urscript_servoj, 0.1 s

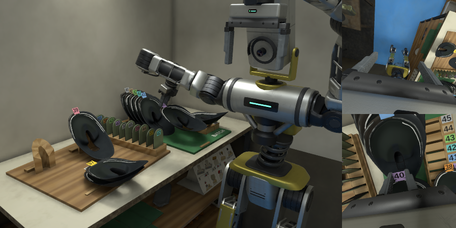R joints 137 62 60 107 100 71 -91, -141 -638 176, 1 -42 -91, -100 -1 0, 31. L joints 157 5 -131 55 158 -111 37, 395 84 531, 0 0 -100, 0 -100 0, 110. Torso joints 458. Base. Camera 1032 366 628, -74 -60 -31, -63 78 1
servoj([2.3913, 1.0817, 1.0482, 1.8651, 1.7439, 1.2366, -1.5900]) # right
rq_move(183) # right
servoj([2.7326, 0.0955, -2.2917, 0.9642, 2.7508, -1.9370, 0.6449]) # left
rq_move(0) # left
set_torso([0.458])
set_base([0.000, 0.000, 0.0000])

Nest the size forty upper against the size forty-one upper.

servoj([2.4209, 1.0668, 1.0095, 1.8461, 1.8940, 1.2388, -1.6193]) # right
rq_move(206) # right
set_base([0.000, 0.000, -0.0002])
